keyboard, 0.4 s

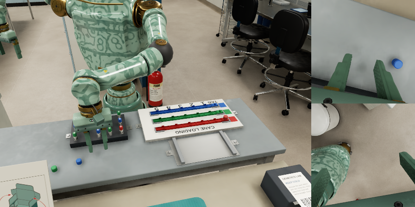R -734 491 1138, 0 100 0, -92 0 40, 110. L -186 556 551, 7 97 -21, -96 1 -27, 36. Base. Camera 1457, 0 57 82, 100 0 0

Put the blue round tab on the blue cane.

L> a54 f3 s20 e3
